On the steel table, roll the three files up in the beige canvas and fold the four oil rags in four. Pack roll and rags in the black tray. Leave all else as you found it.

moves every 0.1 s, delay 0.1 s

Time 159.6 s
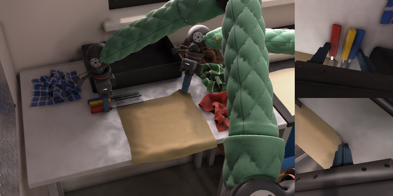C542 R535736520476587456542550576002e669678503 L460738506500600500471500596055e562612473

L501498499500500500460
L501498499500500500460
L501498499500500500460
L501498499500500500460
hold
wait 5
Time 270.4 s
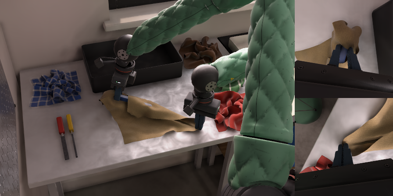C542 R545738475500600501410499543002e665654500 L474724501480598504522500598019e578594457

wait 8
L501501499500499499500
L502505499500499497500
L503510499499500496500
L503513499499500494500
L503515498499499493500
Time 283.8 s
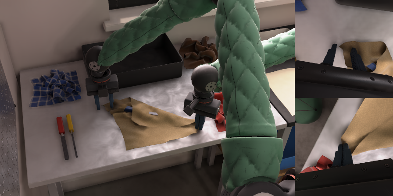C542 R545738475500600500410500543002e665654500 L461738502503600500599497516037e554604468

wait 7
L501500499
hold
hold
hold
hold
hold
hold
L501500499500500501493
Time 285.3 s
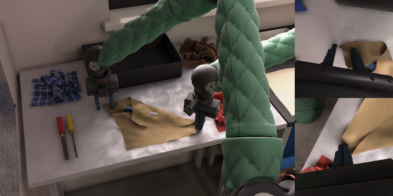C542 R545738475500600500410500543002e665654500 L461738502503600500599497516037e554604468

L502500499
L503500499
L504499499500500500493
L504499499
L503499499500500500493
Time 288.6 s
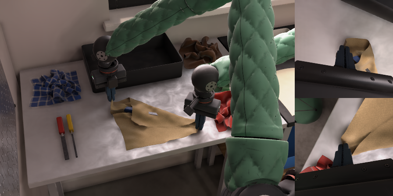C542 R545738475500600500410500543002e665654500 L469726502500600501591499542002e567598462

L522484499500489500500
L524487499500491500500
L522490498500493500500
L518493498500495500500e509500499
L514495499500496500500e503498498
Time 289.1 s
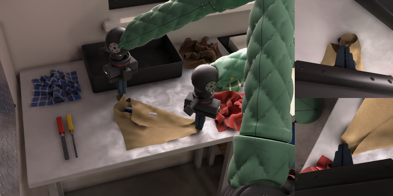C542 R545738475500600500410500543002e665654500 L479720502500600501582500557002e580596459

L510496499
L506497499
L503497499500499500500
hold
hold
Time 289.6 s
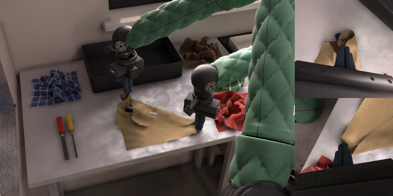C542 R545738475500600500410500543002e665654500 L483719502500600501580500560002e581595458

hold
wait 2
L506500498500502500500
L510502497499505500500
L514504497499507500500e496499500
L517506497500508500500e495496498
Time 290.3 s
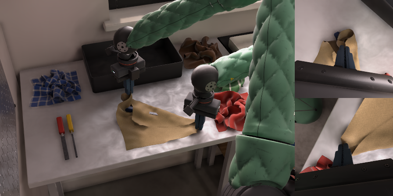C542 R545738475500600500410500543002e665654500 L485720501500600500583501556002e582594456

L518508496500508500500e497498499
L517509495500508500500e495498499
L516511496500508499500e493500501
L514512497500507499500e495503505
L512512497500506500500
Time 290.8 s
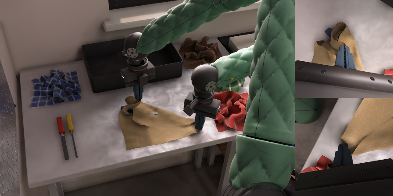C542 R545738475500600500410500543002e665654500 L494726500500600500590500543002e580590453

L510510497500505500500
L507507497500503500500e501511510
L505505498500502500500e505513511
Le504512510
L502499499
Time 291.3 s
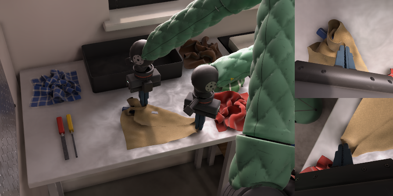C542 R545738475500600500410500543002e665654500 L497731499500600499593500537002e582592455

hold
hold
L501499499501500500528
hold
L501498499
hold
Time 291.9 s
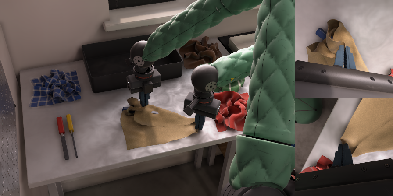C542 R545738475500600500410500543002e665654500 L497731499500600500593500537025e582592454

hold
hold
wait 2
L501490499500499500500e495499501
L500481499500496500500e493492495
L497473499500492500500e493490492
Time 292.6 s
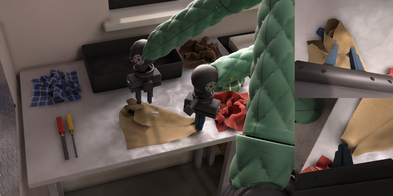C542 R545738475500600500410500543002e665654500 L497728499500600500592500539030e581588452

L494473499500488500500e491492493
L490479500500485500500e492499500
L487488500500483500500
L485495501499483501500e504520520
L485497501500483501500e504522522
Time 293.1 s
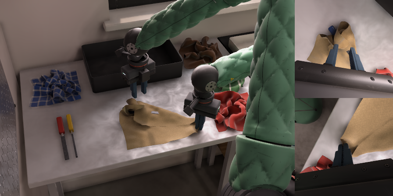C542 R545738475500600500410500543002e665654500 L491719499500600500578500563030e580587450

L486498500500483500500
L485497499500482500500
L485498499500483500500
L485498499500483500500
L485499500500483501500
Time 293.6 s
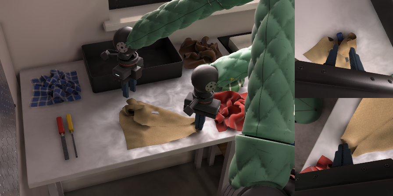C542 R545738475500600500410500543002e665654500 L483719500501600500554500584030e579593457

L485498500500482501500
L487499500500484500500
L489498500500487500500
L491498499500490501500
L494498499500493501500
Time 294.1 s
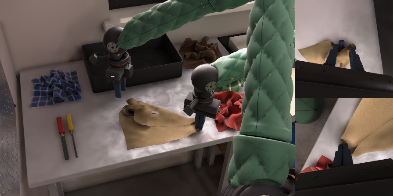C542 R545738475500600500410500543002e665654500 L476719500500600499530501595030e578598461

hold
L500498499500499500500
L501498499
hold
L501499499
L501504498501498500500
L500509498501496500500
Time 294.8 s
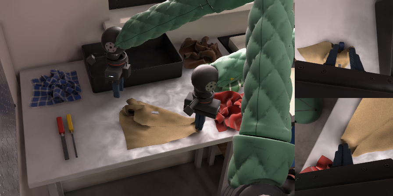C542 R545738475500600500410500543002e665654500 L475720500500600499527501596030e577599462

L499515497500494500500e491513511
L499520496500493500500
L499523496501493500500
L500522497501494501500
L502521497500496500500
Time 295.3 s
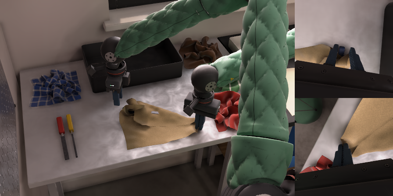C542 R545738475500600500410500543002e665654499 L474730499500600500515499599030e574604466

L506519498
L511512498
L515504497
L515499497
L511498498
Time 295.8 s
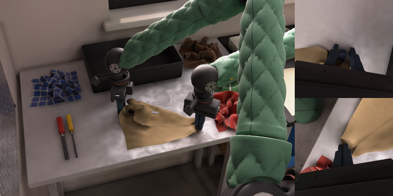C542 R545738475500600500410500543002e665654500 L478738498501600500513500599030e576606468

L506498498500500501497
L502498499500500500508
hold
L500498499500500500490
hold
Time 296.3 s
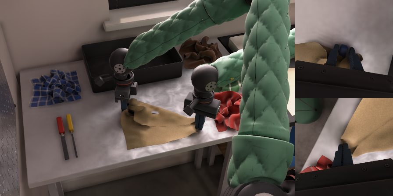C542 R545738475500600500410500543002e665654500 L480738498501600500513500599028e577606467

hold
L501498499500500500508
hold
hold
hold
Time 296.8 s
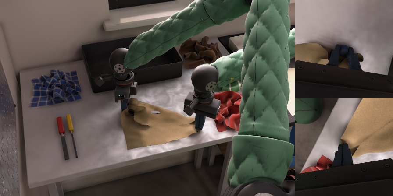C542 R545738475500600500410500543002e665654500 L480738498500600500513500599028e577606467

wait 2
L501498499501500500490
L501498499501500500490
L501498499500500501490
L501498499500500501490
L501498499500500500490
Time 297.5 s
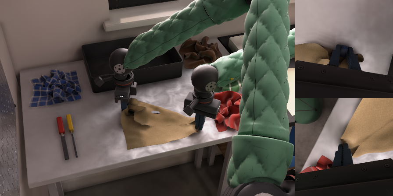C542 R545738475500600500410500543002e665654500 L480738498500600500513500599020e578606467

L501499499500500500490
L501498499500500500490
L501498499
hold
hold
hold
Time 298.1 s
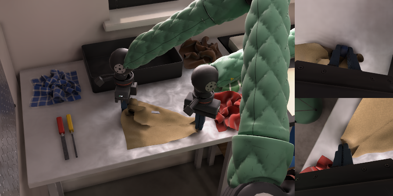C542 R545738475500600500410500543002e665654500 L480738498500600500513500599019e577606467

hold
L500497499
L498496499
L497495500e494504504
L497494500
L496494499
L496495499
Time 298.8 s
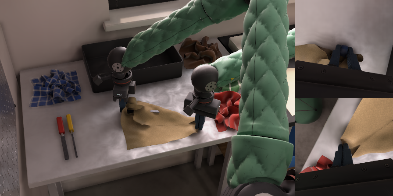C542 R545738475500600500410500543002e665654500 L478736498500600500513500599019e576605467

L496495499
L496495499
L496495500
L496495500
L496495499
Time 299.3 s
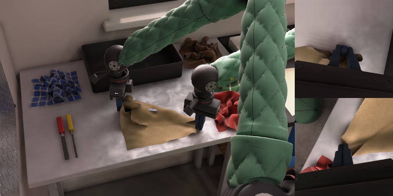C542 R545738475500600500410500543002e665654499 L475735498500600500513500599019e574605467

L496496499
L496496499
L495496499
L495497499
L495497499
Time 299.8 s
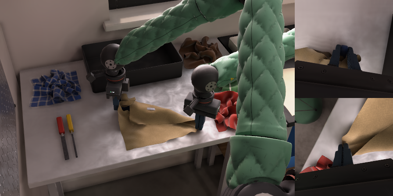C542 R545738475500600500410500543002e665654500 L472734498500600500513500599019e572605467

L495497499
L495497500
L496498500
L495497499
L495497499
